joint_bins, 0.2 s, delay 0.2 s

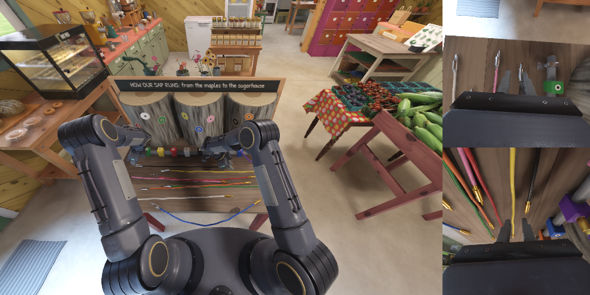R joints -27 70 0 76 -49 68 144, 511 -55 57, 5 -50 -87, 99 11 -1, 23. L joints 12 49 -13 82 -59 46 110, 527 489 93, 1 53 -85, 100 -3 -1, 23. Torso joints 564. Base. Head 0 50. Camera 51 2 773, 64 0 -77, 0 -100 0

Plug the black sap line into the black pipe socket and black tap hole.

129 131 128 121 129 130 124 54 129 133 127 125 128 126 130 53 128 128 128 128 128 128
